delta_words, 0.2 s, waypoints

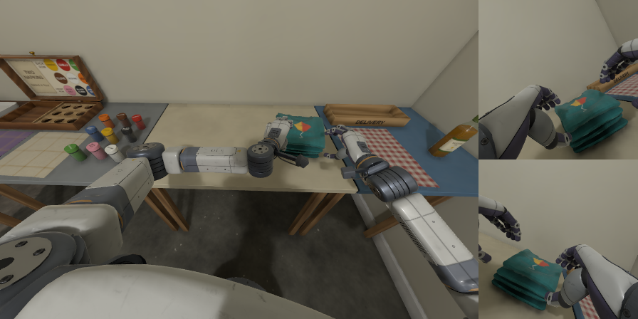R 320 390 424, -22 69 69, 9 -69 72, 63, tips 15 8 124, 21 86 125, 4 86 125, -13 86 122, -28 88 109. L 175 385 458, 44 71 55, -20 67 -71, 64, tips 15 -7 124, 21 -86 125, 4 -86 125, -13 -87 122, -28 -89 109. Base. Camera 512, 0 75 67, 100 0 0

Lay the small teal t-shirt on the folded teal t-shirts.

R right 9 up 13 near 10 tipnear 4 ccw 2 tipright 1 open 3t500499500i500501500m500501500r500501500l500501500 L left 17 up 13 away 1 tipnear 4 cw 2 tipleft 2 open 3t500502500i500499500m500500500r500499500l500500500 B500500500
